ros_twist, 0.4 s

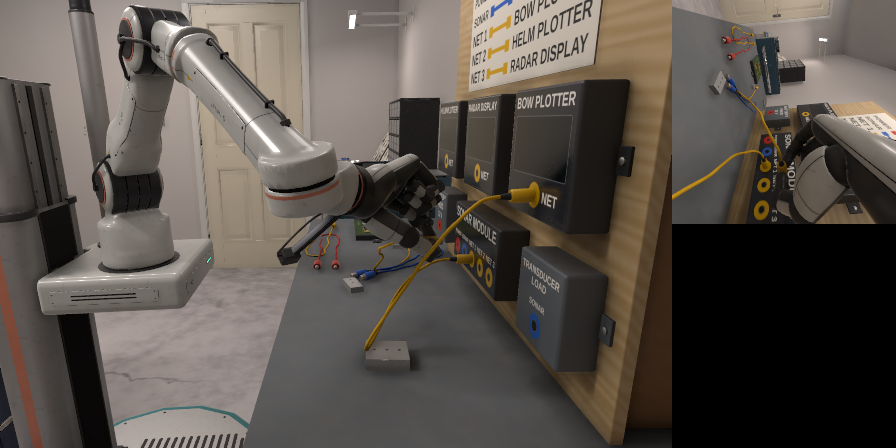R 642 -313 987, 80 10 -59, 12 94 32, 2, tips 26 49 154, 26 81 156, 9 64 89, -14 62 79, -32 60 72. Base. Camera 448 -959 1175, 5 97 -23, 100 -5 -1

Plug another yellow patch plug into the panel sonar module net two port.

twist: {linear: {x: 0.030, y: 0.092, z: -0.051}, angular: {x: -0.38, y: -0.06, z: -0.40}}
gripper: {position: 0.000}
thumb: {thumb_x: 0.002, thumb_y: 0.020, thumb_z: -0.010}
index: {index_x: 0.004, index_y: -0.018, index_z: -0.011}
middle: {middle_x: 0.000, middle_y: 0.000, middle_z: 0.000}
ring: {ring_x: 0.000, ring_y: 0.000, ring_z: 0.000}
little: {little_x: 0.000, little_y: 0.000, little_z: 0.000}
cmd_vel: {linear: {x: 0.000, y: 0.000}, angular: {z: 0.000}}
